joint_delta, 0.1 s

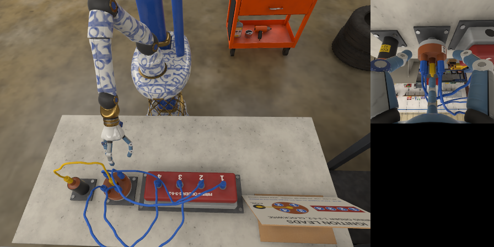R joints 32 27 21 118 -1 0 -74, 605 -98 161, 62 0 -79, 41 86 31, 86, tips 0 -54 147, 47 27 146, -39 22 147. Torso joints 548. Base. Camera 960 234 1014, -52 -4 -85, -2 100 -3

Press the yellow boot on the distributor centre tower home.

R604431592573492510498506t500501500i500500500m492505500 B500500500
